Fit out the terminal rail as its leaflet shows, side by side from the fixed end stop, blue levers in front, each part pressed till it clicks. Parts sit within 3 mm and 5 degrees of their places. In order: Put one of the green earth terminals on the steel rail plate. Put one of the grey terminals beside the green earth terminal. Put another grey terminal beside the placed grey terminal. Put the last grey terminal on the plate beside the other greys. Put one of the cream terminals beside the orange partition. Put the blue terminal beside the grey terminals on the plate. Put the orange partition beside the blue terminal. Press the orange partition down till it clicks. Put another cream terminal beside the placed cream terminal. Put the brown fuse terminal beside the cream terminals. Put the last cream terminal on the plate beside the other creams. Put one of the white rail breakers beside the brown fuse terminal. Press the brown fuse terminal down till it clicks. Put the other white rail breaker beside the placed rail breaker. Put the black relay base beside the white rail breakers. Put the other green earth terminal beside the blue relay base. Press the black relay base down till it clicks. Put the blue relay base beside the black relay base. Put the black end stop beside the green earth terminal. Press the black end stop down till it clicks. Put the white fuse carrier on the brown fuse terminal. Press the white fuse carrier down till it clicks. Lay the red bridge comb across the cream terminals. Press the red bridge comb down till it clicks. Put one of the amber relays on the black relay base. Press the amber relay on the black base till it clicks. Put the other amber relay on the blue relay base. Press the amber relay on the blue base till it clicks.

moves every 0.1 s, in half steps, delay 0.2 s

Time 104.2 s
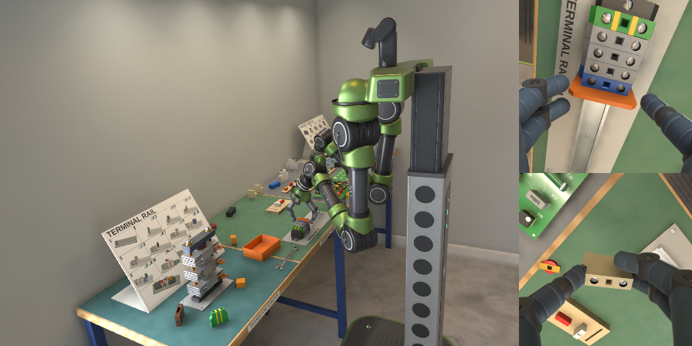C517 R561653700501600500533500406029t500476645i512516644m488528647e622657655 L533671633502600502407501536064t500541646i512460647m488460647e574657556

L537470475501500502500t500498500i500502500m500502500
L546484470t500492499i500506499m500506499
L543500473503500501500t500497500i500502500m500502500
L531512480t500501500
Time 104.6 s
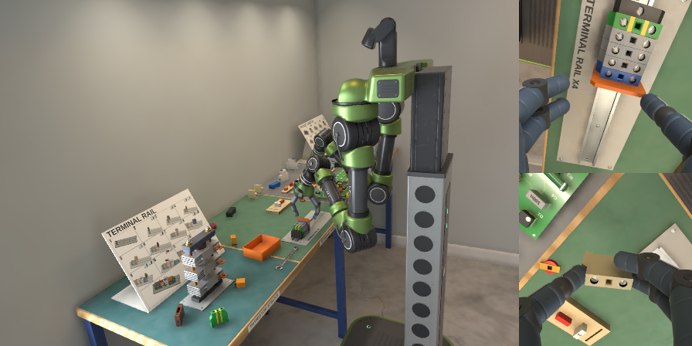C517 R561653700501600500533500406029t500476645i512516644m488528647e622657655 L537666631502600503407501536062t500540646i512461647m488461647e574657556

L519522488
L509526490i500499500
L506524493
hold
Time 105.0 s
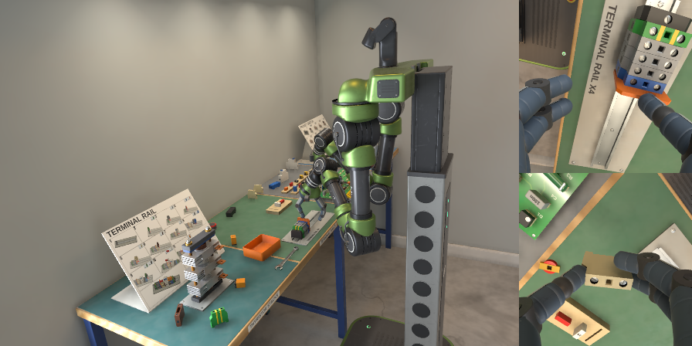C517 R561653699501600500533500406029t500476645i512516644m488528647e622657655 L542667628501600504407499536060t500540645i512462647m488462647e576657549

L504520494
Lt500498501
hold
hold
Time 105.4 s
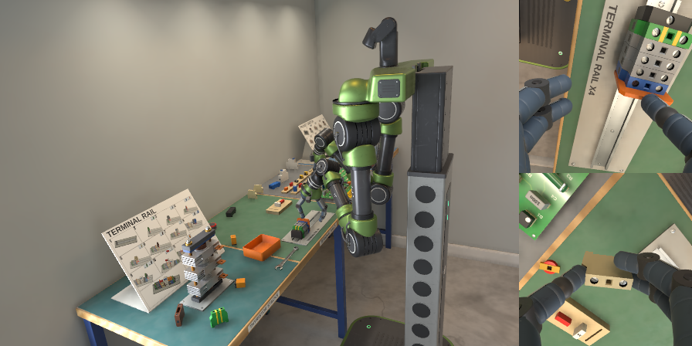C517 R562653699500600500533500406029t500476645i512516644m488528647e622657655 L542668628499600505407497536062t500541645i512462647m488462647e576657547

R490496487500494500500 L499504498t500497502
R479492470500486500500 L496492502
R459486444501472502500 L497482503t500496502
R443482422501462502500 L497472503t500501501i500496500m500495500
R433480404502452504500 L497444508t500504500
